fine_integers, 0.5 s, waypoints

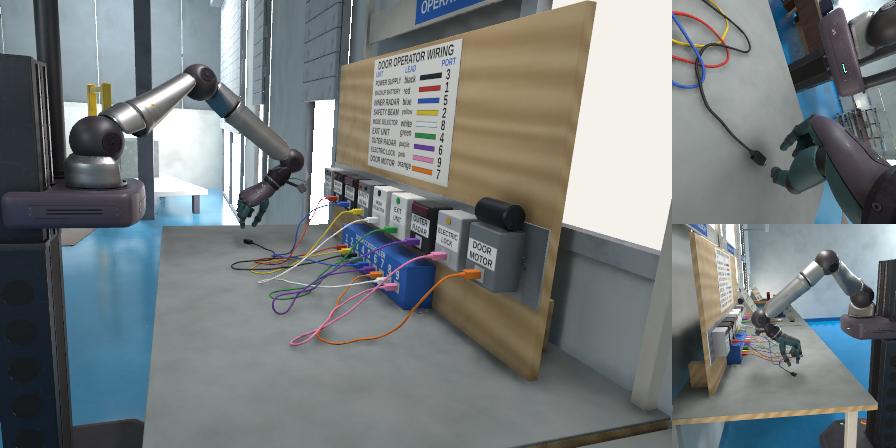R 446 224 63, -19 32 -93, -86 -50 0, 16, tips 15 25 124, 15 68 125, 7 44 74, -10 40 66, -22 39 59. Base. Camera 228 -1247 392, 32 93 -21, 95 -31 6
44561,22393,6314,-25269,14518,4864,1582,1475,2512,12413,1518,6833,12526,651,4355,7437,-959,4045,6625,-2158,3936,5933,0,0,0

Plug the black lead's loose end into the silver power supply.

44580,22418,1538,-25254,14541,4856,1578,1487,2495,12416,1463,6832,12524,569,4343,7405,-960,4048,6639,-2135,3938,5900,-9,1,0
